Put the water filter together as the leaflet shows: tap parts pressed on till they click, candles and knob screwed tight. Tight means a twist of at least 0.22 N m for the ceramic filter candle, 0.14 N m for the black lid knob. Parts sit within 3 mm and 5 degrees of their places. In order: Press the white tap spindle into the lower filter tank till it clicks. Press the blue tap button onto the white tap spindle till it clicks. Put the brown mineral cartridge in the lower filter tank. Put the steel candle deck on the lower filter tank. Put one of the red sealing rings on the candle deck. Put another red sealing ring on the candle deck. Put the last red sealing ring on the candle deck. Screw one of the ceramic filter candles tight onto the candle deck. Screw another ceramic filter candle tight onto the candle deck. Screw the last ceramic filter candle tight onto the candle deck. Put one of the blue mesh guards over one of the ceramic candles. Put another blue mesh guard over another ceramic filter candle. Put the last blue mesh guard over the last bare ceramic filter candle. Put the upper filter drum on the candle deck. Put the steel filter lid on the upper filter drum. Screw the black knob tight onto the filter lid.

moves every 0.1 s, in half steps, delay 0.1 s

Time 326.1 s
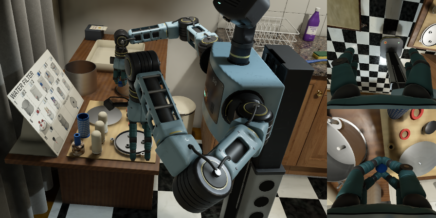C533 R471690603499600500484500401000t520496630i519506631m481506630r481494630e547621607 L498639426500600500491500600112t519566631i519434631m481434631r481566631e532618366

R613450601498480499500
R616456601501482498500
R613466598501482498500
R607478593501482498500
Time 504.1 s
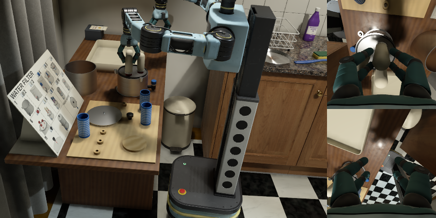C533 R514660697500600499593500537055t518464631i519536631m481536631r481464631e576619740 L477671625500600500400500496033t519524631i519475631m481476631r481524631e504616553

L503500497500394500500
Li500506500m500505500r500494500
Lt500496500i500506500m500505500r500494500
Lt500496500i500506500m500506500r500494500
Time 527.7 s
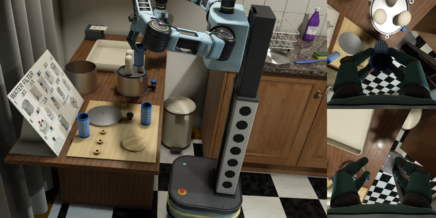C533 R514660697500600500593500537055t518464631i519536631m481536631r481464631e576619740 L489646611501600499582500557026t519520631i519478631m481477631r481520631e508606538

L450448628
L452470622
L458492608
L470518579
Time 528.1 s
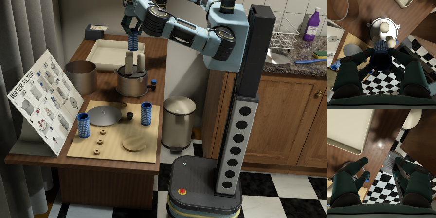C533 R514660697500600500593500537055t518464631i519536631m481536631r481464631e576619740 L480637632501600499583499556026t519520631i519478631m481477631r481520631e507600563

L481532547
L490530521
L496518505
Lt499491497i501513496m501514496r501488496
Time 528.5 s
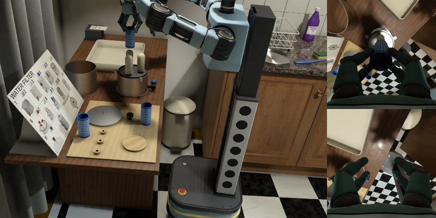C533 R514660697500600500593500537055t518464631i519536631m481536631r481464631e576619740 L476641643501600500583500556026t519520631i519478631m481477631r481520631e510602576

Lt499493498i501511497m501511497r501491497
Li501511497m501511497r501490497
Li501511497m501511497r501490497
Li501512497m501511497r501490497
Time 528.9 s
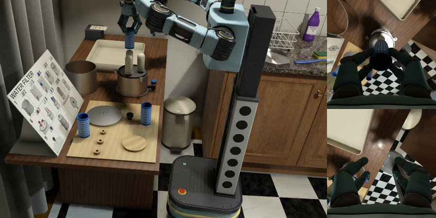C533 R514660697500600500593500537055t518464631i519536631m481536631r481464631e576619740 L476642643500600500583500556026t519520631i519478631m481477631r481520631e510602576

Li501512497m501511497r501490497
L502500494i501512497m501512497r501490497
Li501512497m501512497r501490497
Li501512496m501512496r501490497
Li501512496m501512496r501490497
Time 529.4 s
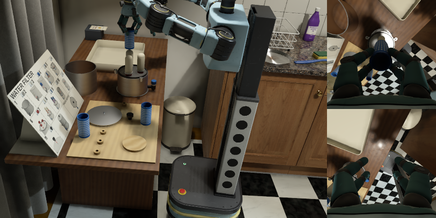C533 R514660697500600500593500537055t518464631i519536631m481536631r481464631e576619740 L476642643500600500583500556026t519520631i519477631m481477631r481520631e510602575

Li501512496m501512496r501490497
Li501511497m501511497r501490497
Li502511497m502511497r502490497
Li502511497m502511497r502490497
Li502512496m502511496r502490497
Li502512496m502512496r502490497
Li502512496m502512496r502490497
Li502511497m502511497r502490497
L504502495i502511497m502511497r502490497
L505512497502500501500i502511497m502511497r502490497
L505520497i502512497m502511497r502490498
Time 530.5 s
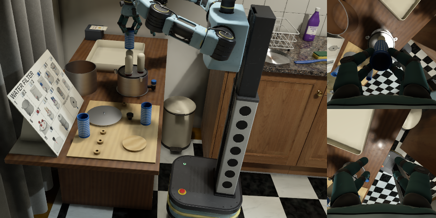C533 R514660697500600500593500537055t518464631i519536631m481536631r481464631e576619740 L476642643500600500583500556026t519520631i519478631m481477631r481520631e510602575

L505528497i502512497m502511497r502490498
L503532497i502512497m502511497r502490497
L503538497i502512497m502512497r502490497
L503548497i502512497m502512497r502490497
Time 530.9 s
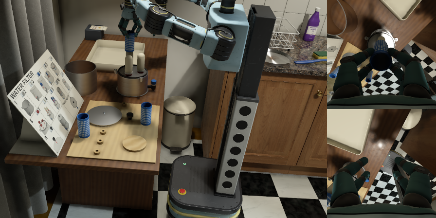C533 R514660697500600500593500537055t518464631i519536631m481536631r481464631e576619740 L476646643499600501583500556026t519520631i519478631m481477631r481520631e509604574

L503560497i502512497m502512497r502490497
L503570497i502512497m502512497r502490497
L503576497i502512497m502512497r502490497
L503574497i502512497m502512497r502490497
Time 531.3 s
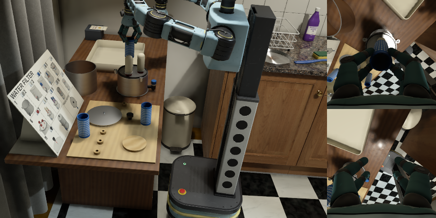C533 R514660697500600500593500537055t518464631i519536631m481536631r481464631e576619740 L476655643499600501583500556026t519520631i519477631m481477631r481520631e507609572

L503568497t499492497i502513496m502512496r502489496
L503558497i502512496m502512496r502490496
L503546497i502512497m502512497r502490497
L503532497i502512496m502512496r502491497
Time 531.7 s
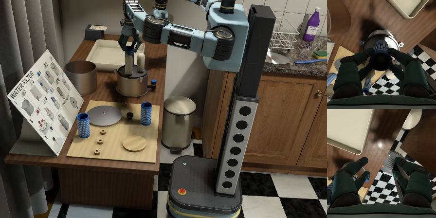C533 R514660697500600500593500537055t518464631i519536631m481536631r481464631e576619740 L476667643500600500583500556026t519520630i519478631m481477631r481520631e506614571

L503518497i502511496m502512496r502490497
Li502512496m502512496r502490497
Li502511497m502511497r502490498
Li502511497m502511497r502490497
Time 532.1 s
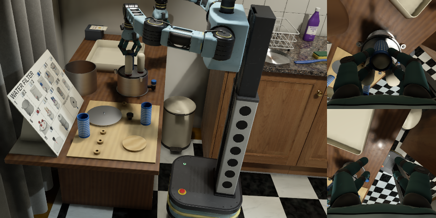C533 R514660697500600500593500537055t518464631i519536631m481536631r481464631e576619740 L476671643499600501583500556026t519520630i519478631m481477631r481520631e506616571

Li502512497m502512497r502489497
Lt499493498i502511497m502511497r502491497
Lt500497499i501504499m501504499r501497499
Lt500501500i500499500m500499500r500501500
Lt500503500i500497500m500497500r500503500
Lt500505500i500495500m500495500r500505500
Lt499508500i500492500m500492500r500509500
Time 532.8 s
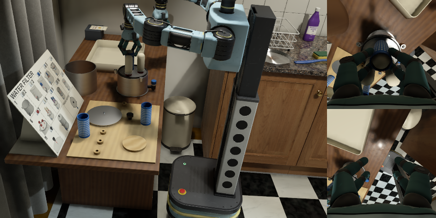C533 R514660697500600500593500537055t518464631i519536631m481536631r481464631e576619740 L476671643499600501583500556030t519522630i519476631m481476631r481522631e506616571

Lt499509500m500493500r500508500
Lt499505500i500497500m500497500r500505500
L504496498t500501500r500501500
L501478498m500501500
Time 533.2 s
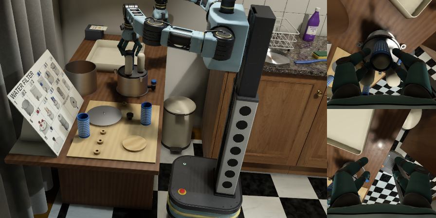C533 R514660697500600500593500537055t518464631i519536631m481536631r481464631e576619740 L476672643499600501583500556045t518531630i519469631m481469631r481530631e506616571

L503456497
L508438478
L516432453t500503500i500497500m500498500r500503500
L525448421
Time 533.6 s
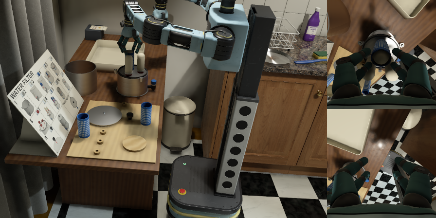C533 R514660697500600500593500537055t518464631i519536631m481536631r481464631e576619740 L477666642499600501583500556044t519530631i519470631m481470631r481530631e506614570

L534472395
L540496372498498499500i500499500
L544512359m500499500
L546522353e525506353
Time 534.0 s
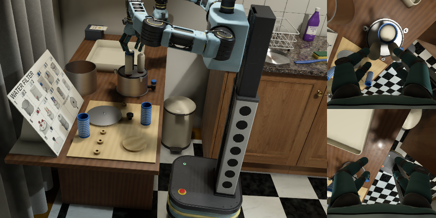C533 R514660697500600500593500537055t518464631i519536631m481536631r481464631e576619740 L481660628498600501583501556050t519533630i519467631m481468631r481532631e505611554

L549528353
L550532351498498496500
L550536351498496496500
L550540351
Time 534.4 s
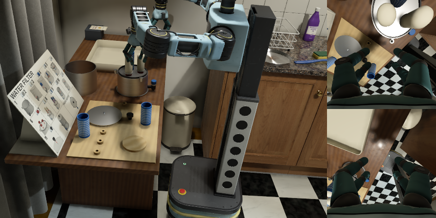C533 R514660697500600500593500537055t518464631i519536631m481536631r481464631e576619740 L488664604498600501582501557050t519533630i519467631m481467631r481533631e510612529

L549542353
L548544357497498497500
L545548363
L542552373
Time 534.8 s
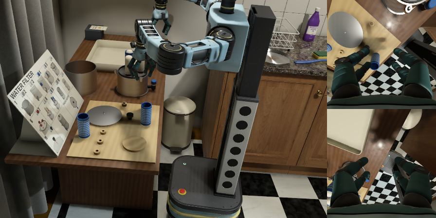C533 R514660697500600500593500537055t518464631i519536631m481536631r481464631e576619740 L494670583499600501582500558050t519533630i519467631m481467631r481533631e523617508

L538556388
L530556415498498499500
L521550444
L512536471
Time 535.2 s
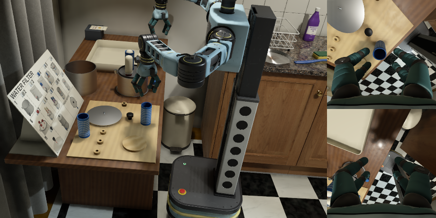C533 R514660697500600500593500537055t518464631i519536631m481536631r481464631e576619740 L500679561499600501581500558050t519533630i519467631m481467631r481533631e540620495

hold
hold
hold
hold
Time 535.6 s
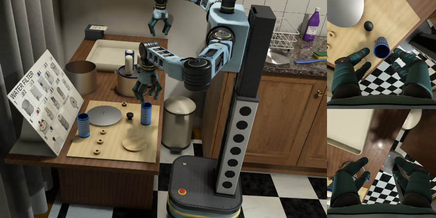C533 R514660697500600500593500537055t518464631i519536631m481536631r481464631e576619740 L502684557500600500581500559050t519533630i519467631m481467631r481533631e543621493

hold
L503500500
L503500503
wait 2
L502498501
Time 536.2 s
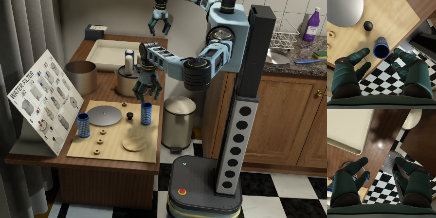C533 R514660697500600500593500537055t518464631i519536631m481536631r481464631e576619740 L502684557500600500581500559050t519533630i519467631m481467631r481533631e543621493

hold
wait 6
L501518498
L501536498
L501552498
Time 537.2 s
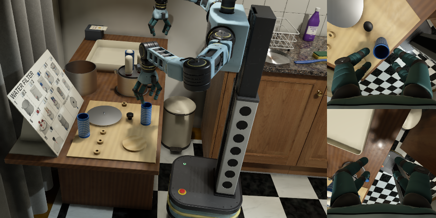C533 R514660697500600500593500537055t518464631i519536631m481536631r481464631e576619740 L502685558500600500581500559050t519533630i519467631m481467631r481533631e543622493

L501556498
L501550498
L504540498
L503524500
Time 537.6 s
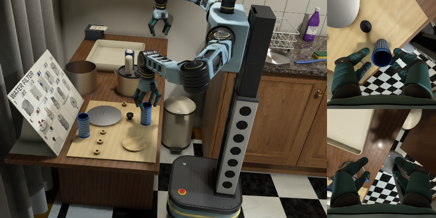C533 R514660697500600500593500537055t518464631i519536631m481536631r481464631e576619740 L501694557500600500581500559050t519533630i519467631m481467631r481533631e542624494

hold
hold
L503500500t500496500i500505500m500505500r500495500
L503500500
Lt500495500i500505500r500495500
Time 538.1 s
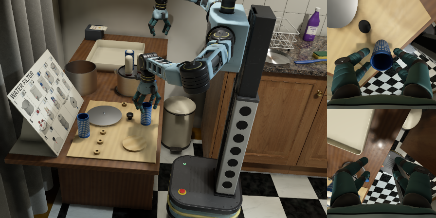C533 R514660697500600500593500537055t518464631i519536631m481536631r481464631e576619740 L502696557500600500581500559048t519532631i519468631m481468631r481532631e541625494

Lt500496500i500505500m500505500r500495500
Lt500496500i500505500m500505500r500495500
Lt500496500i500505500r500495500
Lt500496500i500505500m500505500r500495500
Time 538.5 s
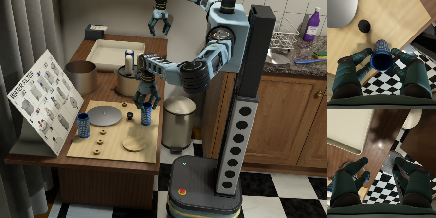C533 R514660697500600500593500537055t518464631i519536631m481536631r481464631e576619740 L502697557500600500581500559037t519527631i519474631m481474631r481526631e542625494

Lt500496500i500505500m500504500r500495500
Lt500501500i500499500m500505500r500499500
Lt500498500i500505499m500504499r500495499
Lt500494498i500512496m500510497r500489496
Lt500491498i500516495m500513496r500484495
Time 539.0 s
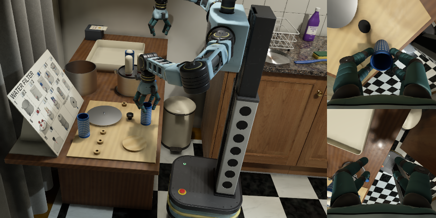C533 R514660697500600500593500537055t518464631i519536631m481536631r481464631e576619740 L502697557500600500581500559032t519524631i519477631m481478631r481523631e542625494

Lt500493498i500511497m500510497r500488496
Li500511497m500510497
Li500512497m500511497r500488497
L502486501i500512496r500487496
L500462503t500493498i500513496
L500432513m500512496e492480504
